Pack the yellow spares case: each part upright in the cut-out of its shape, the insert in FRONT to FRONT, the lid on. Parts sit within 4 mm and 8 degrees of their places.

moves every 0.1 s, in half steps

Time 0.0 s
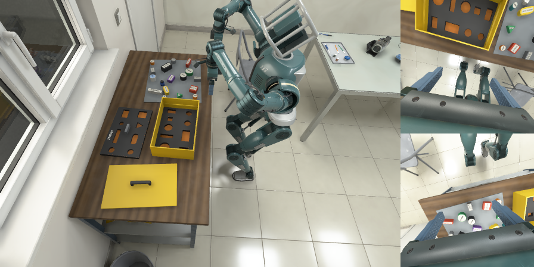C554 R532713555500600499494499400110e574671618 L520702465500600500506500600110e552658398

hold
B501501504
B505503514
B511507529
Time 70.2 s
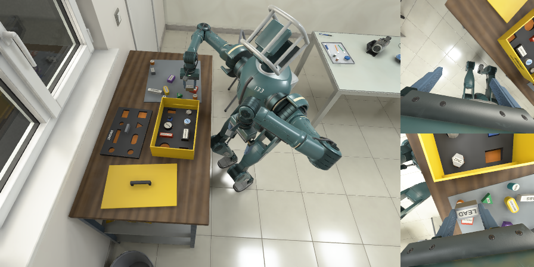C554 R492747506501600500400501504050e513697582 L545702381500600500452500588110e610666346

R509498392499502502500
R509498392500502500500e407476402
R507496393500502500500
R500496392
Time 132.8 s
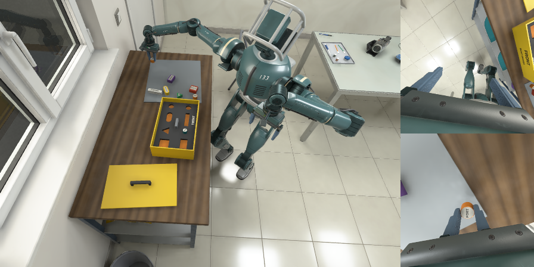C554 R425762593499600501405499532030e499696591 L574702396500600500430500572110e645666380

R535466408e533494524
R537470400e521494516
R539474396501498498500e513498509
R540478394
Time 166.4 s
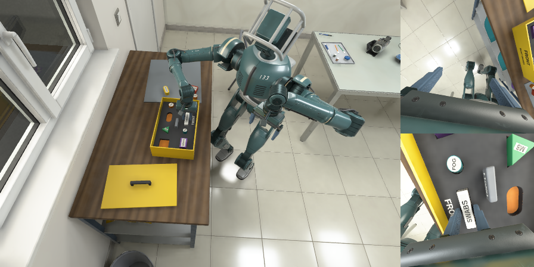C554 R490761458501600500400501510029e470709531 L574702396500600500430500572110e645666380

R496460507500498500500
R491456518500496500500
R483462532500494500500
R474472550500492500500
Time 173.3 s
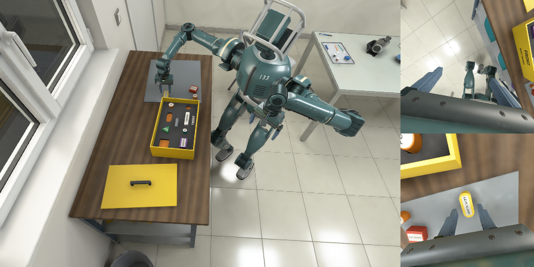C554 R453767518500600500400500503044e490699583 L574702396500600500430500572110e645666380

R500504500
R500516500
R501526498500498500500
R501528498
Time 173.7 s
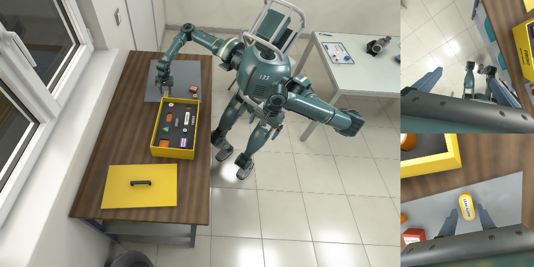C554 R453771518500600500400500503044e489699583 L574702396500600500430500572110e645666380

R500524500
R500518500
R500510500500500500495
hold
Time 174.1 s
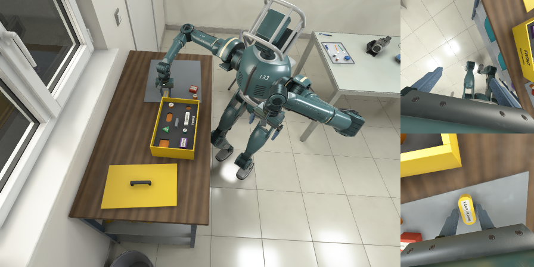C554 R453774518500600500400500502039e489700582 L574702396500600500430500572110e645666380

R498502499500500500495
hold
R500500500500500500495
hold
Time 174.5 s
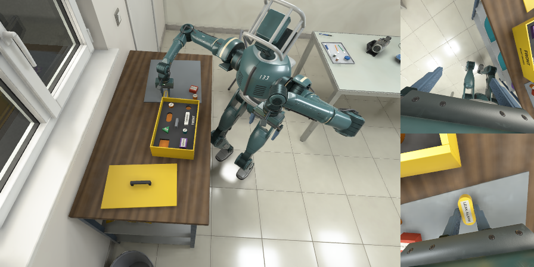C554 R453774518500600500400500502031e489700582 L574702396500600500430500572110e645666380

R500500500500500500495
R500500500
hold
hold
R500482500500500500495
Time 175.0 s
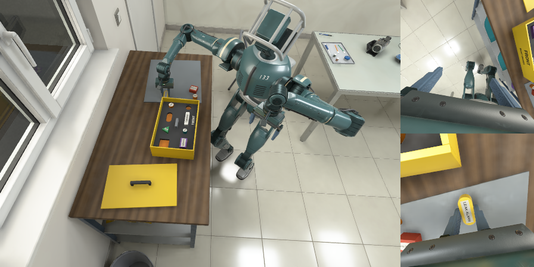C554 R453774518500600501400500502029e489700582 L574702396500600500430500572110e645666380

R500462500
R502442496
R504428488
R505422473500502500500
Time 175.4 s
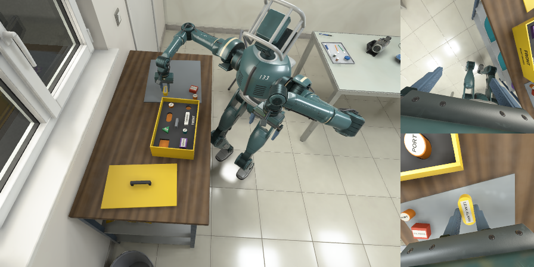C554 R453760516500600500400500503029e490698583 L574702396500600500430500572110e645666380

R508424459
R512436443500502500500
R513452428500502500500
R515470411500504500500e453508430
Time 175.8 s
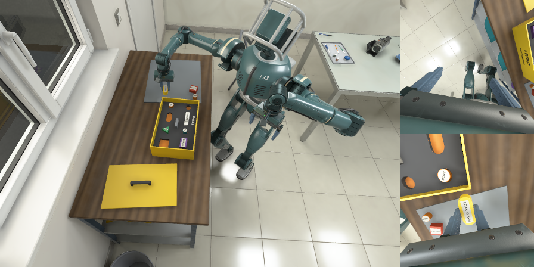C554 R456748503500600500400500505029e484700575 L574702396500600500430500572110e645666380

R518484401e453508417
R517494398500502500500e457506414
R517504398500504500500e463508411
R518510401e471512413
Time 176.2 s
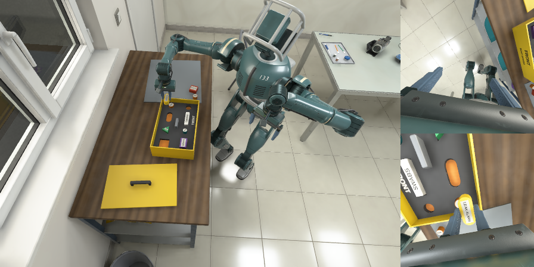C554 R460747481500600501400500507029e474701557 L574702396500600500430500572110e645666380

R518514406500504500500
R515518420
R511520436
R508526455
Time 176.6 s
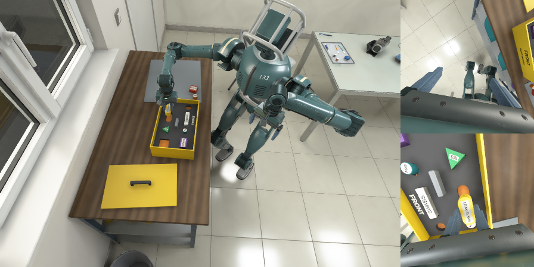C554 R463751464500600501400500509029e470704540 L574702396500600500430500572110e645666380

R505532473
R501528489
R500520496
R500510500
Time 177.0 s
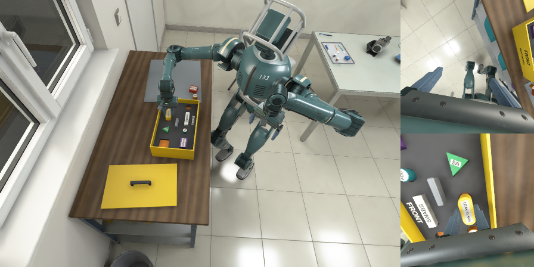C554 R463757462500600501400500509029e470706537 L574702396500600500430500572110e645666380

R500504500500502500500
hold
hold
R502502501
R502506501
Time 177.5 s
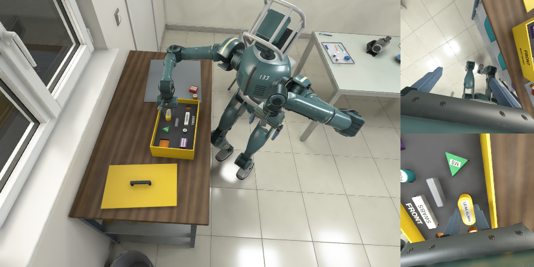C554 R463757462500600501400500510029e470707537 L574702396500600500430500572110e645666380

R502512501
R500514500
R500514500
R500514500
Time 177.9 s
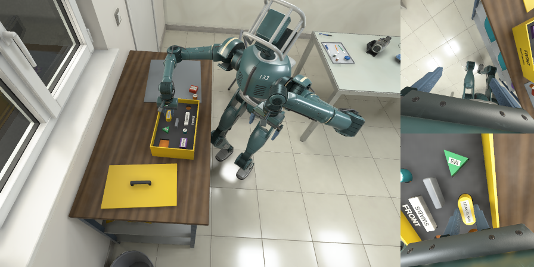C554 R463760462500600501400500510029e470708537 L574702396500600500430500572110e645666380

R500514500
R500510500
hold
R500500500
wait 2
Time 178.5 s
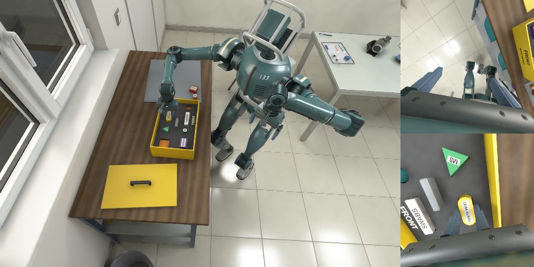C554 R463762462500600501400500509029e471708537 L574702396500600500430500572110e645666380

R500500500500500500510
R500500500500500500508
hold
hold
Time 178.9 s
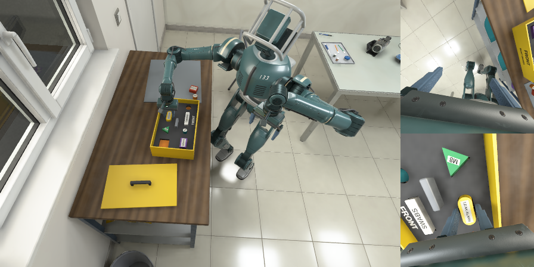C554 R463762462500600501400500509037e471708537 L574702396500600500430500572110e645666380

R500490500
R500472500
R500452500
R500436500
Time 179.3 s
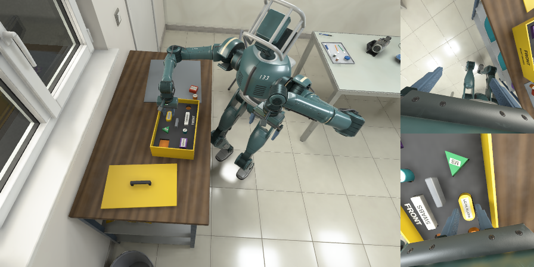C554 R463757462500600500400500510037e470707537 L574702396500600500430500572110e645666380

R499432502
R502444501
R500462500500500500500
R500482500
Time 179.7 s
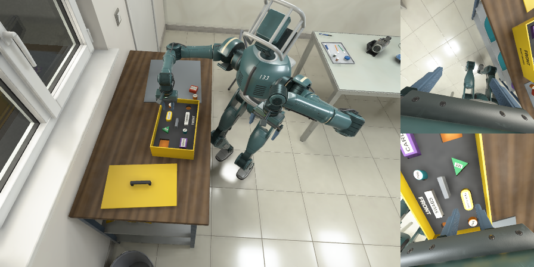C554 R463745462500600500400500510037e470702536 L574702396500600500430500572110e645666380

hold
hold
hold
B501501500
B502503498
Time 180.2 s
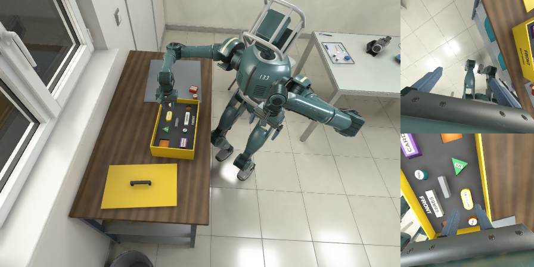C554 R463744462500600500400500510037e470702536 L574702396500600500430500572110e645666380

B505506496
B508510493
B511514491
B513518489
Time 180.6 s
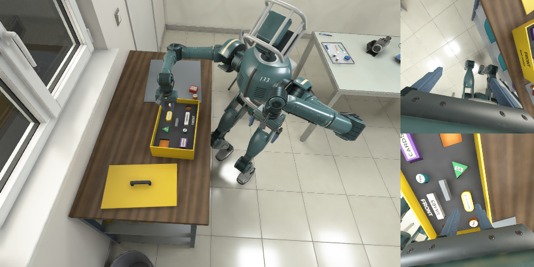C554 R463744460500600500401500511037e471702534 L572702392500600500431500573110e643666374

B515521487
B518523485
B520525484
B522528482
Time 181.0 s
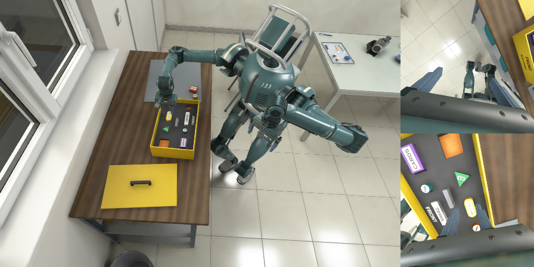C554 R463744453500600500401500516037e474702527 L569701381500600500435500576110e639666360

B523531480
B525533478
B527535478
B528536477
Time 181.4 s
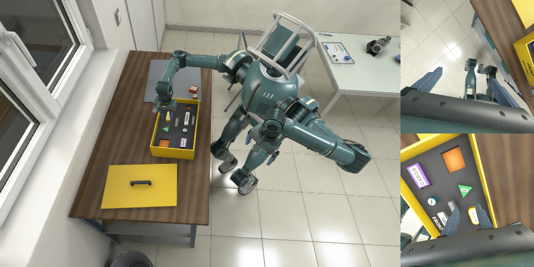C554 R462744444500600500402500522037e478702517 L564702365500600500440500580110e632666340

B529537476
B530537475
B530538475
B530538475
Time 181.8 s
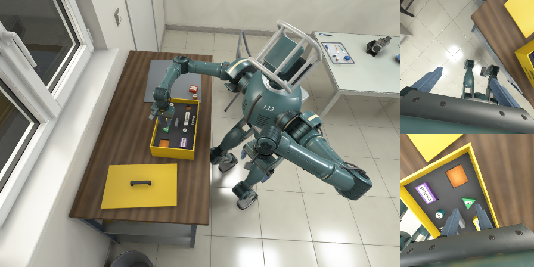C554 R460744434500600500404500529037e482702505 L556702347500600500446500584110e622666317

B530539475
B530539475
B530538476
B529537476
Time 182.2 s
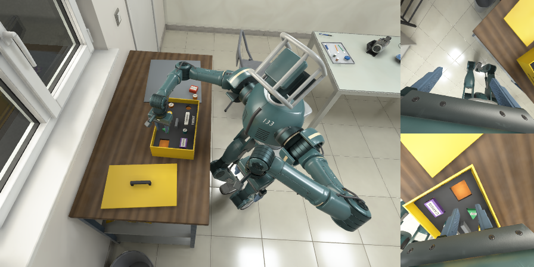C554 R458744423500600500407500536037e484702493 L547702330500600500452500588110e611666295

B528535477
B526534478
R500500500 B525532479
B523530481
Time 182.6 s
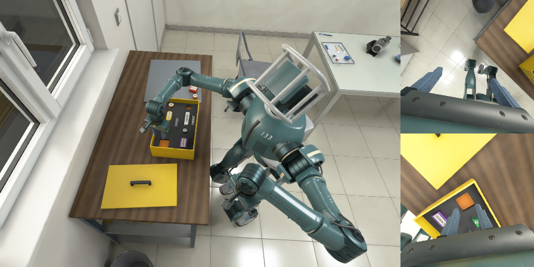C554 R455744414500600500409500542037e486702481 L537702315500600500458500591110e599666276

B521527482
B519525484
B516522486
B514519488
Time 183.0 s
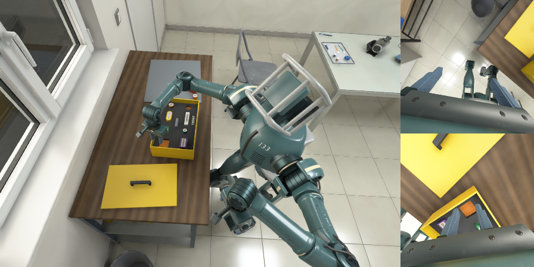C554 R453744407500600500412500547037e487702473 L530702304500600500462500593110e589666262

B512515490
B510512492
B507509494
B504506497
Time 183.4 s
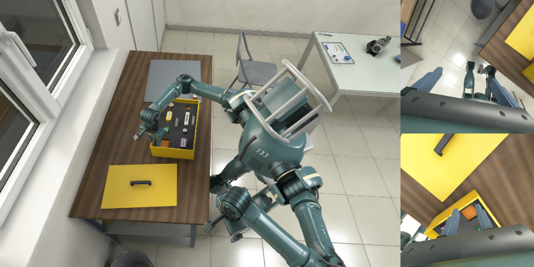C554 R451744404500600500413500549037e487702469 L525702299500600500465500594110e584666256

hold
hold
hold
hold
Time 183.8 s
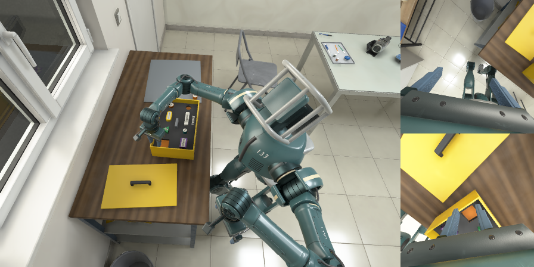C554 R451744403500600500413500549037e487702468 L525702298500600500465500594110e584666255

hold
R508500515
R515502535
R525504556
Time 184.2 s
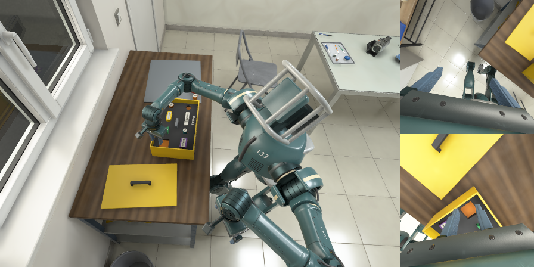C554 R453744408500600500413500549037e489702472 L525702298500600500465500594110e584666255

R531506570500502500500
R537506585
R541504594500502500508
R544506597501502498500
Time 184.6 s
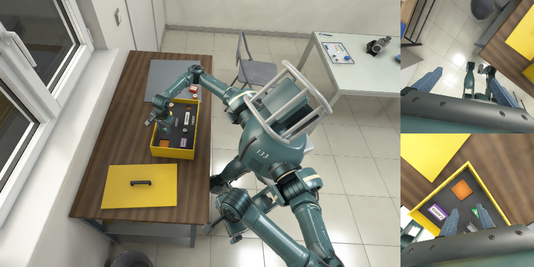C554 R461745427500600500414500550045e501702487 L525702298500600500465500594110e584666255

R544506597501502498500
R544506600
R543506599500502500500
R543506599
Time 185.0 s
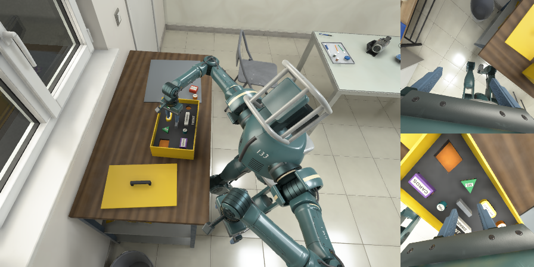C554 R471747448500600500414500551045e521698501 L525702298500600500465500594110e584666255

R542506597501502498500
R542506597
R544506597500502500500e601478524
R545504596500502500500e594486515
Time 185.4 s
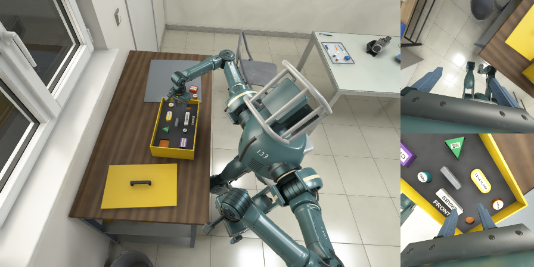C554 R480748470500600500415500552045e542693508 L525702298500600500465500594110e584666255

R544504597
R542508597500502500500
R542510597
R541512598501502498500
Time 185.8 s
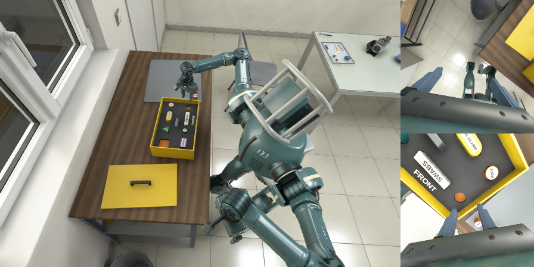C554 R490749491500600500415500553045e561690509 L525702298500600500465500594110e584665255

R542516597500502500500
R539522593500502500500e552498491
R537528585e538506493
R529534569500502500500
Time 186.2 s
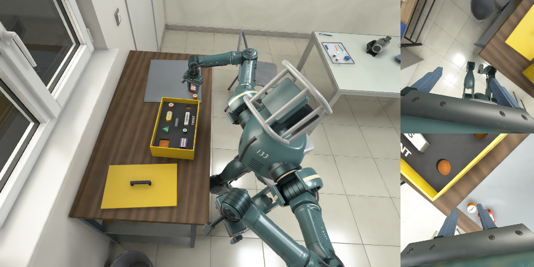C554 R498755510500600500416500554045e573689507 L525702298500600500465500594110e584666255

R521538554
R513544536
R508546520
R503538508
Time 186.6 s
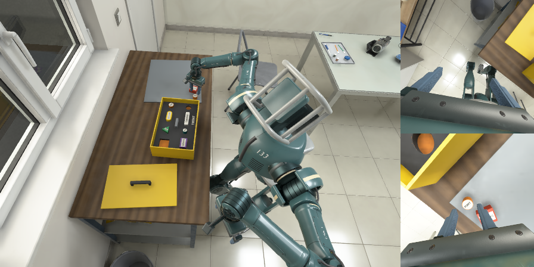C554 R501764517500600500416500555045e574690507 L525702298500600500465500594110e584666255

R501526503
R500514500
hold
hold
hold
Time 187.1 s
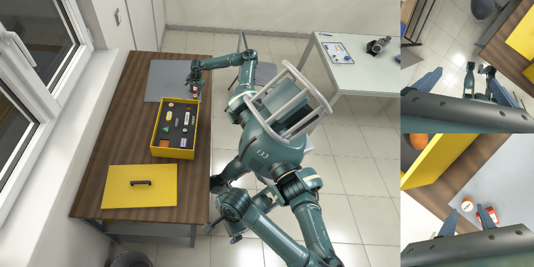C554 R501767517500600500416500555045e573690507 L525702298500600500465500594110e584666255

R500512500
R500524500502502501500
R500528500
R501526498e495508502
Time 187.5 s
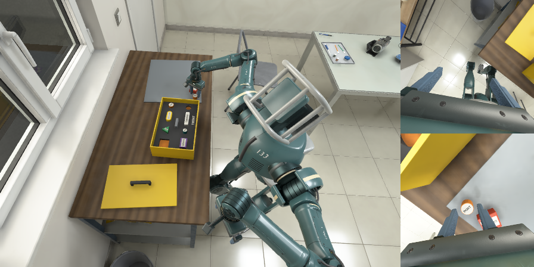C554 R501770517500600501417499555045e572690507 L525702298500600500465500594110e584666255

R500518500e495510502
R498510499500500500495
R500506500
R500504500500500500495
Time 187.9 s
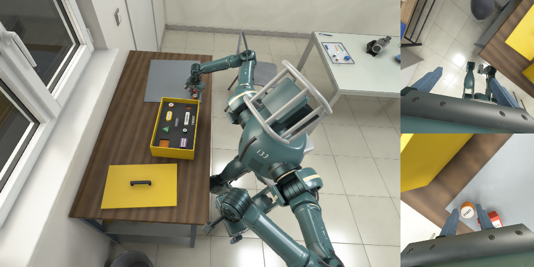C554 R501773517500600501417499556040e572692508 L525702298500600500465500594110e584666255

hold
R500500500500500500495
hold
R500500500500500500495
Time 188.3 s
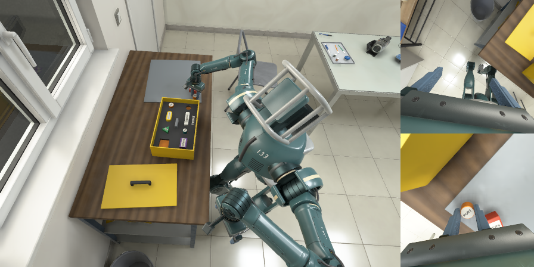C554 R501774517500600501417499556031e572692508 L525702298500600500465500594110e584666255

hold
R500496500500500500495
R500482500
R500466500
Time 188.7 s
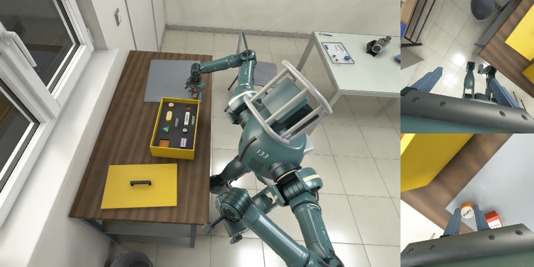C554 R501772517500600501417499556030e572691508 L525702298500600500465500594110e584666255

R499446493
R497430485e514490496
R492424469e508494497
R487424452e498492499
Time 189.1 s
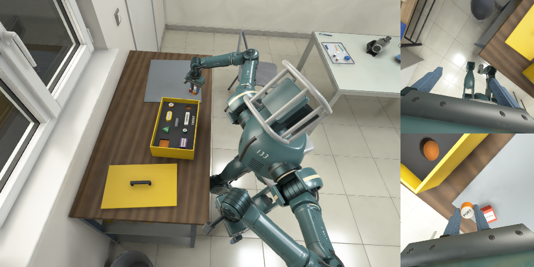C554 R500758513500600501417499556030e575689507 L525702298500600500465500594110e584666255

R481434433e486490501
R477446423e478496504
R477460420e469502507
R478474425
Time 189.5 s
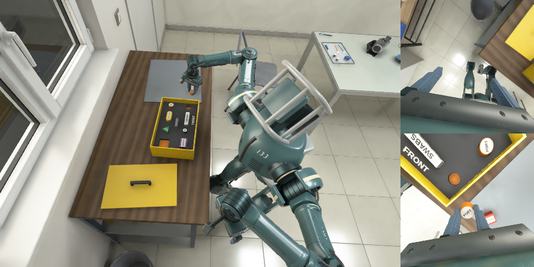C554 R495746498500600501417499556030e571688508 L525702298500600500465500594110e584666255

R480488435
R484500444
R487514455
R489526465
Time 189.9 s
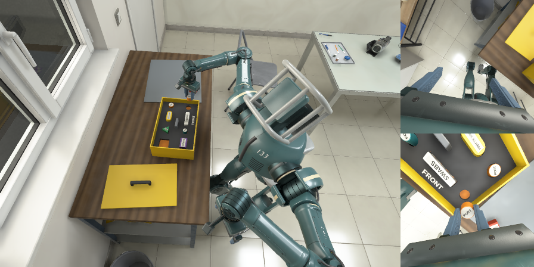C554 R492746485500600501417499556030e564688509 L525702298500600500465500594110e584666255

R493536478
R495542488
R497534496
R500520500
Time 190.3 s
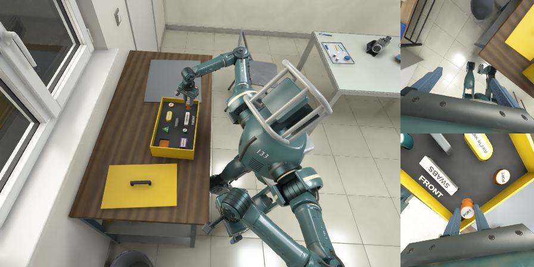C554 R490754482500600501417500556030e560688509 L525702298500600500465500594110e584666255

R500510500
hold
R500500500
hold
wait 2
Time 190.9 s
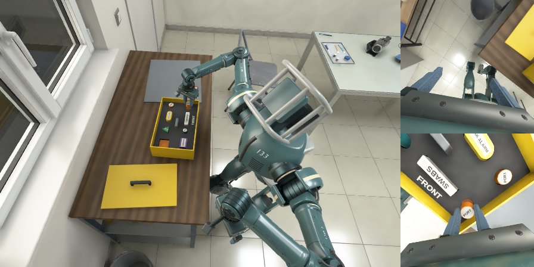C554 R491755482500600501417500556030e560688509 L525702298500600500465500594110e584666255

R500510500500498500500
R501520503e496508500
R501522503
R500516500
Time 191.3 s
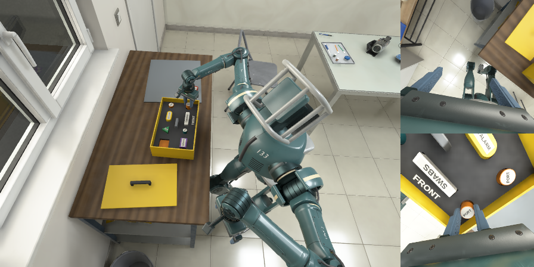C554 R491758482500600501416500555030e560689509 L525702298500600500465500594110e584665255

R500514500
R500514500
R500514500
R500510500
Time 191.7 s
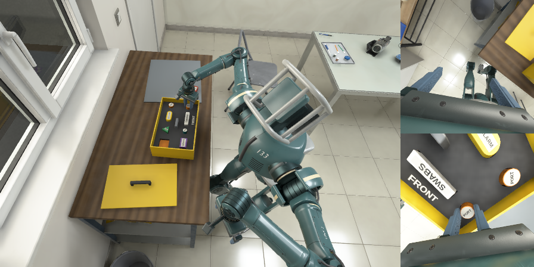C554 R491761482500600501416499555030e559689509 L525702298500600500465500594110e584665255

R500506500
hold
hold
R500502500500500500510
R500502500500500500508
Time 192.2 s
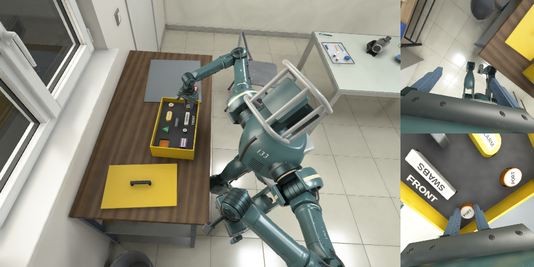C554 R491762482500600501416499555033e559689509 L525702298500600500465500594110e584665255

hold
hold
R500490500
R500474500
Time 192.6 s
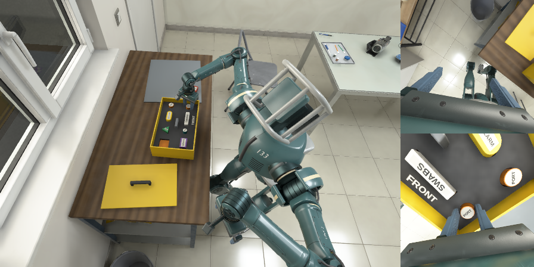C554 R491761482500600501416499555038e559689509 L525702298500600500465500594110e584666255

R502458501
R502448505
R501448514500498500500
R502456526500496500500e519502499
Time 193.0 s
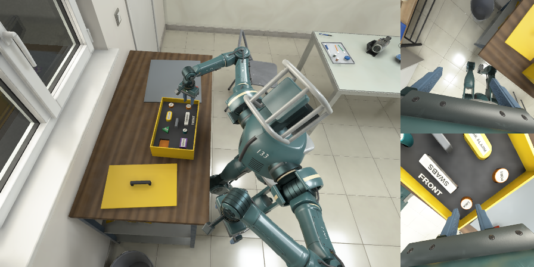C554 R491751484500600501416499554038e562688509 L525702298500600500465500594110e584665255

R505472539500494500500e523504499
R508490549500494500500e520502497
R509504564501492498500e526498498
R511516578500490500500
